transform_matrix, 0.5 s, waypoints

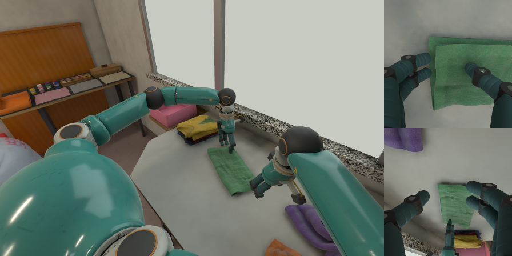R 485 -239 128, 22 26 -94, -91 40 -10, 50, tips 0 -34 145, 12 33 146, -12 33 146. L 624 45 30, -4 -9 -100, -40 -91 10, 46, tips 0 32 145, 12 -31 147, -12 -31 146. Base. Camera 106 -402 598, 49 67 -56, 77 -63 -8
right matrix: -0.346 -0.913 0.217 0.485 -0.882 0.395 0.258 -0.239 -0.322 -0.102 -0.941 0.128; gripper: 0.050; thumb: 0.000 -0.034 0.145; index: 0.012 0.033 0.146; middle: -0.012 0.033 0.146
left matrix: 0.918 -0.395 -0.041 0.624 -0.397 -0.914 -0.086 0.045 -0.004 0.095 -0.995 0.030; gripper: 0.046; thumb: 0.000 0.032 0.145; index: 0.012 -0.031 0.147; middle: -0.012 -0.031 0.146
base: 0.000 0.000 0.000

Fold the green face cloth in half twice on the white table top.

right matrix: -0.345 -0.913 0.217 0.485 -0.882 0.395 0.258 -0.239 -0.321 -0.102 -0.941 0.128; index: 0.012 0.032 0.146
left matrix: 0.918 -0.395 -0.042 0.625 -0.397 -0.914 -0.086 0.046 -0.004 0.096 -0.995 0.019; gripper: 0.042; thumb: 0.000 0.029 0.145; index: 0.012 -0.028 0.146; middle: -0.012 -0.028 0.146
